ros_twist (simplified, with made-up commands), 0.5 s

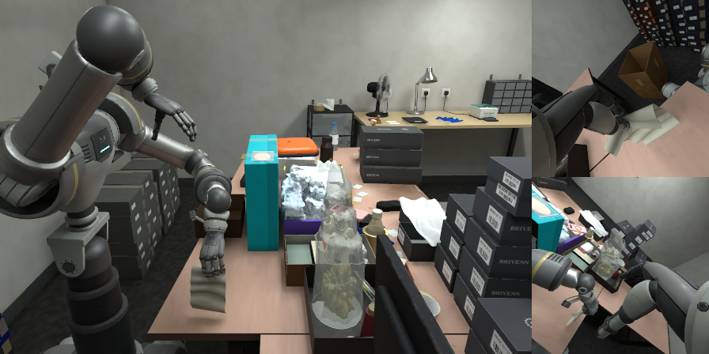R 294 54 542, 0 0 -100, 100 0 0, 81, tips 13 -10 103, 18 89 104, 3 90 105, -11 90 102, -24 88 86. L 364 7 164, 0 0 -100, 10 99 0, 0, tips 12 -34 105, 18 -43 106, 4 -41 105, -11 -38 102, -23 -40 92. Camera 546 -826 773, -2 93 -36, 100 2 -2

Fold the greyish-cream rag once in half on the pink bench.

right_twist: {linear: {x: 0.000, y: 0.000, z: 0.000}, angular: {x: 0.00, y: 0.00, z: 0.00}}
right_gripper: {position: 0.081}
right_thumb: {thumb_x: 0.000, thumb_y: 0.000, thumb_z: 0.000}
right_index: {index_x: 0.000, index_y: 0.000, index_z: 0.000}
right_middle: {middle_x: 0.000, middle_y: 0.000, middle_z: 0.000}
right_ring: {ring_x: 0.000, ring_y: 0.000, ring_z: 0.000}
right_little: {little_x: 0.000, little_y: 0.000, little_z: 0.000}
left_twist: {linear: {x: 0.011, y: 0.098, z: -0.060}, angular: {x: 0.00, y: 0.00, z: 0.00}}
left_gripper: {position: 0.000}
left_thumb: {thumb_x: 0.000, thumb_y: 0.000, thumb_z: 0.000}
left_index: {index_x: 0.000, index_y: 0.000, index_z: 0.000}
left_middle: {middle_x: 0.000, middle_y: 0.000, middle_z: 0.000}
left_ring: {ring_x: 0.000, ring_y: 0.000, ring_z: 0.000}
left_little: {little_x: 0.000, little_y: 0.000, little_z: 0.000}
